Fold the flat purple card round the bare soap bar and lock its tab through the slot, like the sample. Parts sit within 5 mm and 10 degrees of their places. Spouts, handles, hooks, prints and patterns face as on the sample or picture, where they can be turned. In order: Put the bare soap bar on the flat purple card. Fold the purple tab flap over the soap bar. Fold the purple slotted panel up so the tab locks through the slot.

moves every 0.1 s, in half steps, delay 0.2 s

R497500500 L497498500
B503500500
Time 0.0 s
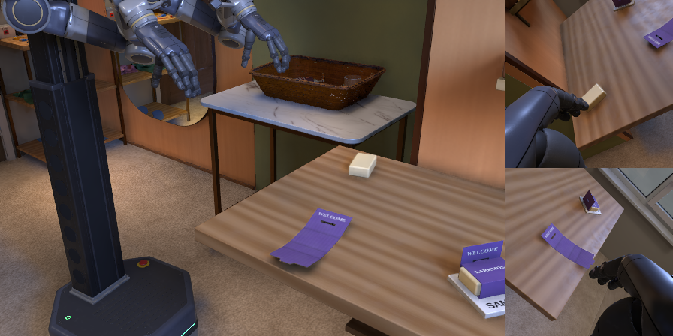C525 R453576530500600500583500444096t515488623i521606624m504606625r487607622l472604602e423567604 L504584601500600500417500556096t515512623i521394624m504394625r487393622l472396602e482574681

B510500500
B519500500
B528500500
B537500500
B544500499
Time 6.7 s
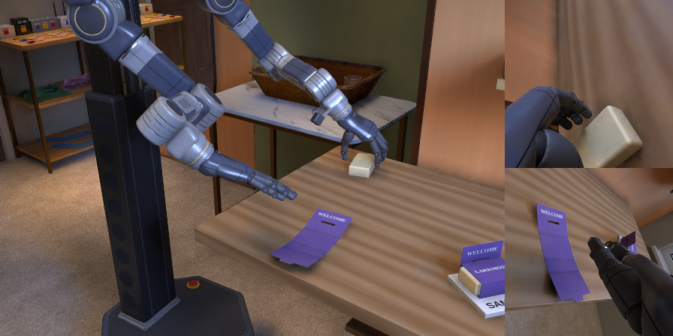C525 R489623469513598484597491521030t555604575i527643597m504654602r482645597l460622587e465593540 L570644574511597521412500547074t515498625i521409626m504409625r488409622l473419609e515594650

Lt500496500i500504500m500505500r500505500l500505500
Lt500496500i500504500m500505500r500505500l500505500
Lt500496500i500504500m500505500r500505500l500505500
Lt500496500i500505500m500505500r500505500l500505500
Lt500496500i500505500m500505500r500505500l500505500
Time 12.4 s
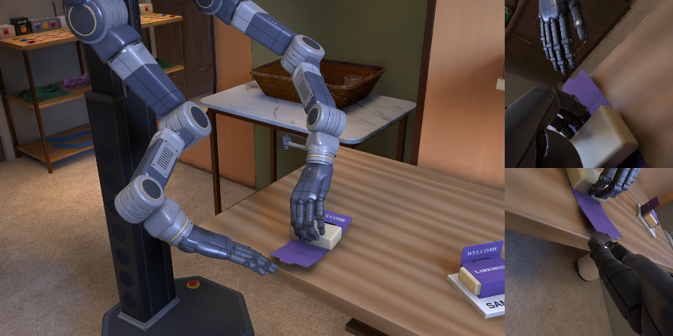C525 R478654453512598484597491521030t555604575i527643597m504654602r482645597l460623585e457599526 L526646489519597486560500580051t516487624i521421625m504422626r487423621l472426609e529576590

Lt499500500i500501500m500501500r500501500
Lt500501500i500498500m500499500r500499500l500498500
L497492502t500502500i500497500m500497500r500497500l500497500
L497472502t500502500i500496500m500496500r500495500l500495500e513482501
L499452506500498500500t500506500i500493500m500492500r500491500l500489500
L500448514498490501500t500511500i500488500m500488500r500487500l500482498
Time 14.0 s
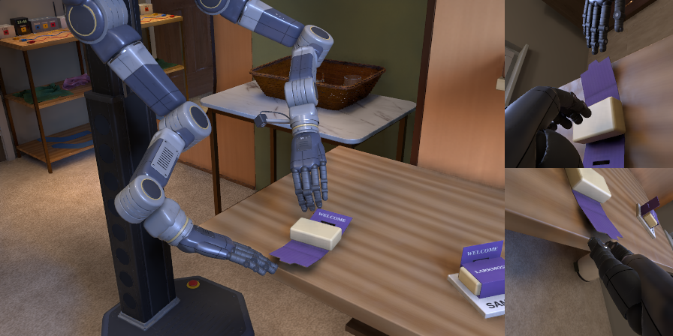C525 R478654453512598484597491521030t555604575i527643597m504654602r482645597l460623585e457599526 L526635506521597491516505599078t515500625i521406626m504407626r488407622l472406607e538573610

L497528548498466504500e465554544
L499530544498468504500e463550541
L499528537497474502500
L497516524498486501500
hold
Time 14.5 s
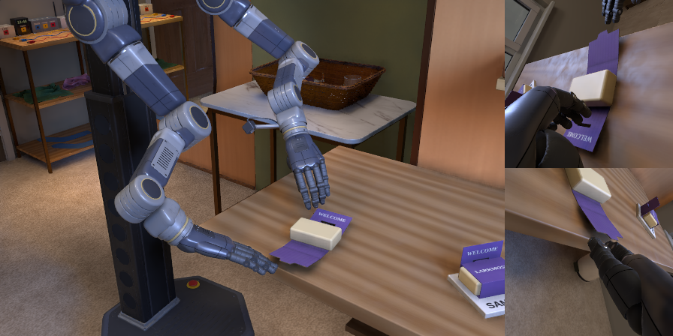C525 R478654453512598484597491521030t555604575i527643597m504654602r482645597l460623585e457599526 L526641518519598494485509599078t515500625i521406626m504407626r488407622l472406607e530587623

L500500500502500499500
L500500500
hold
Lt516492501i501491498m500496500r500499500
Lt545466494i503476492m500482500r499490499l499496498
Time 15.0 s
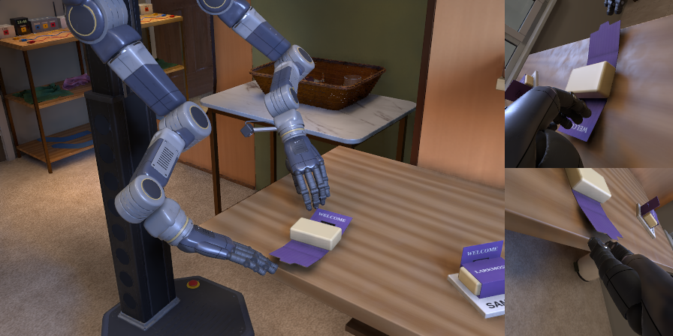C525 R478654453512598484597491521030t555604575i527643597m504654602r482645597l460623585e457599526 L525643520519598495482508598078t515500625i521406626m504407626r488407622l472406608e527590625

Lt555440478i504466485m500462493r498478496l496492496
Lt535424460i504464477m500455483r496461485l491479487
Lt497429456i503475480m500463478r496465482l489473479
Lt483456471r498480487l491478480
Lt483481488i501495494m500491491r499490491l496491490
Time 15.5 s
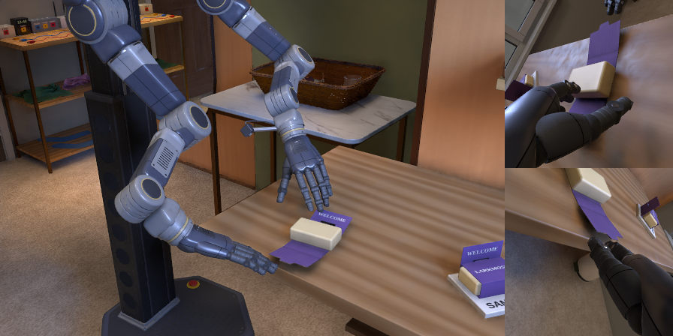C525 R478654453512598484597491521030t555604575i527643597m504654602r482645597l460623585e457599526 L525643520519598495482508598050t577428595i525365606m504361615r484373612l466392600e527590625

Lt490494498r499493493
R500500503 L498502501l499498497
R506512513 L495518496
R515522521 L490536492t499499499
R520516528 L491538494
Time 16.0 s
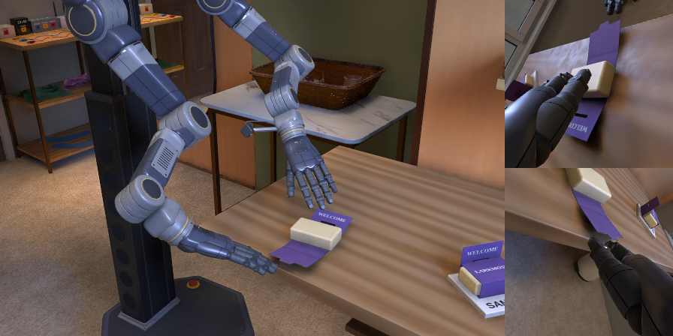C525 R478654453512598483597491521030t555604575i527643597m504654602r482645597l460623585e457599526 L526643520519598495482508598030t556397575i527357597m504347602r482355598l461380589e527590625

R519500531e504498527 L496530501
R516470526e512494524 L498516504
R513442522e514490520 Lm500501502
R517434527e514490524 Li500501502m501501502
R521442534
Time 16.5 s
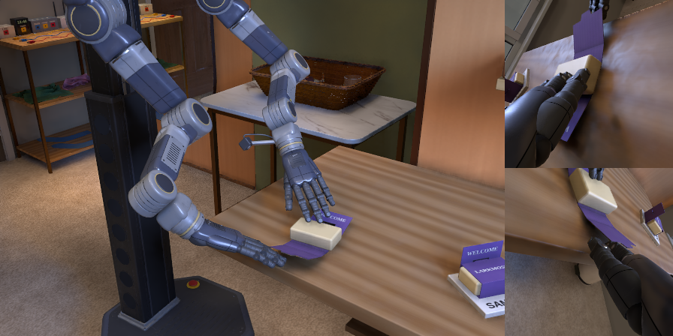C525 R483653460512598483597491521030t555604575i527643597m504654602r482645597l460623585e457599533 L524651519520598495482509598030t556396574i527356596m504346601r482355598l460380588e524593624

R525452543
R530460550 Li500501501
R536472555i500501499e504490551
R537484557e502488552
R530496550e497492544 Li500501501
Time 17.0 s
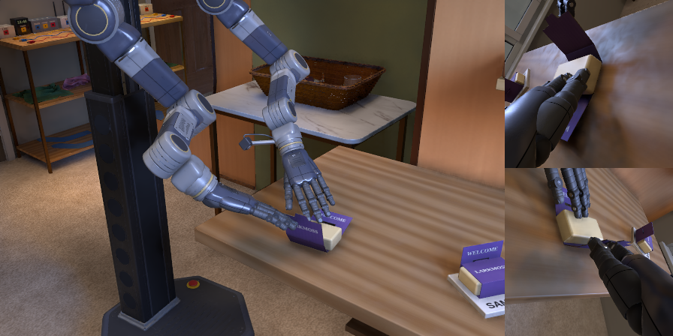C525 R490639471512598483597492521030t555604575i527643597m504654602r482645597l460623585e459597543 L524651519520598495482509598030t556396574i527356596m504346601r482355598l460380588e524593624

R522506538
R517512527
R512516521i501500500
R509516516 L500492500i500502502
R506516513 L505486507
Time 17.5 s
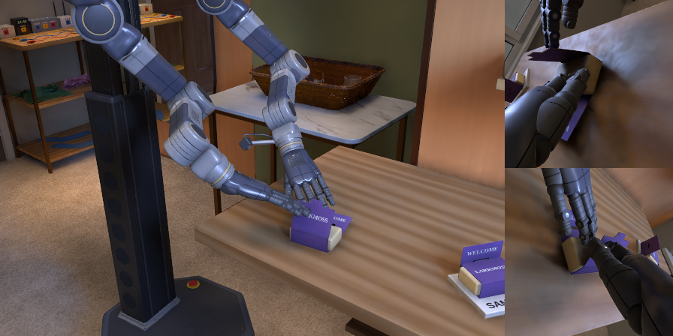C525 R497640481512598483597491521030t555604575i526644596m504654602r482645597l460623585e458596555 L524651519520598495482509598030t556396574i527356596m504346601r482355598l460379588e524593624

R505514511 L518486526i500501501m500501501
R503514508 L533492550i500499499e513482550
R503516508 L544496569m500499499e514474568
R503518508 L548502579e510472574
R501518504i501499501 L544514569e505474563
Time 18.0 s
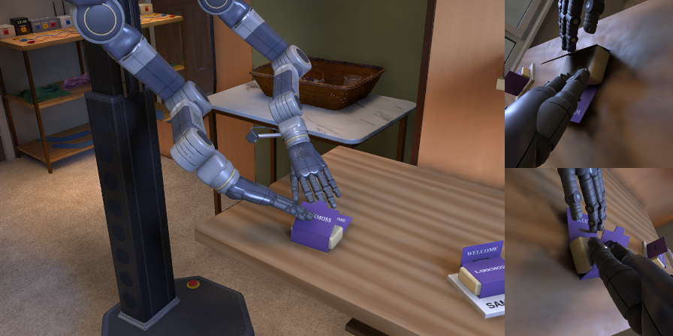C525 R499644484512598484597491521030t555604575i527644596m504654602r482645597l460623585e456596558 L530648526520598495482509598028t556396574i527357597m505348603r482355598l460379588e526591630

R498518504 L535524554e502482545
R494522499i500498502 L519534531e497496520
R490524497 L505538511
R490516492i500498502m500500499 L498524501
R491506491i500497503
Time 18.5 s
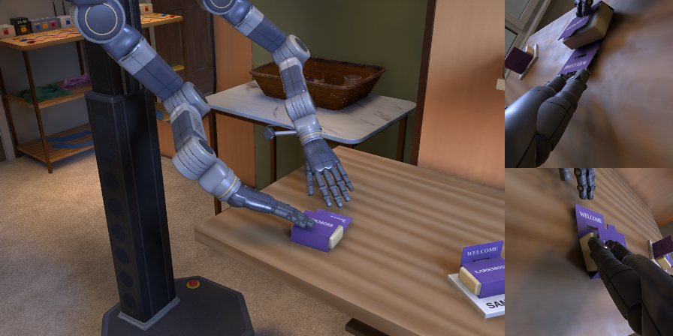C525 R500650485512598484597491521031t555604575i527644596m504654601r482645597l460623585e455597558 L539654540519598495482509598029t556396574i527357597m505346602r482355598l460379588e526586645

R493502493i500497504m500498502 L497500500
hold
Ri500496504
R496502498500500503500i500495505m501498503
Ri500495505m501497503
Rm501497504
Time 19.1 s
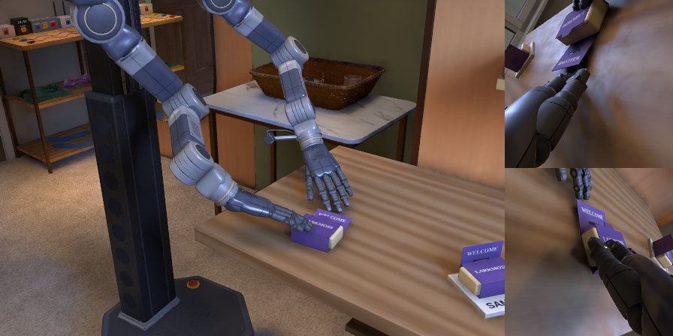C525 R499651484513598484597490521031t555604575i527645595m504655600r482645597l460623585e454598557 L539657541519598495482508598029t556396574i527357597m505346602r482355598l460379588e525588644

Ri500497504m500497504
Rm500497504 L499498498
Ri499496505m500496504 L498498497
Ri499495506
Rm500496504
Rm501496504
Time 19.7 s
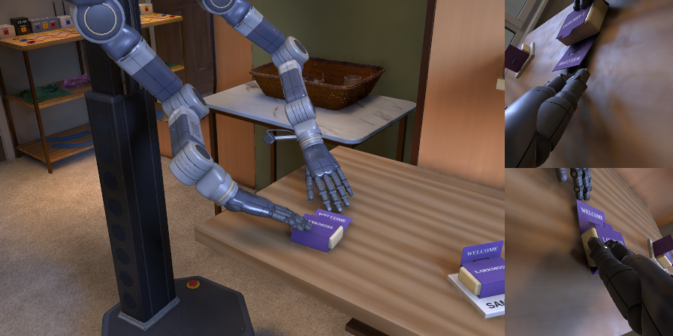C525 R499651484514598484597490521031t555604575i527645595m504655601r482645597l460623585e454598557 L539657540519598495482509598029t556396574i527357597m505346602r482355598l460379588e525588644

Rm501497504
R491504494i500495505m501496505
R486504488m501497504
R488504486i500495505
R491504491
hold
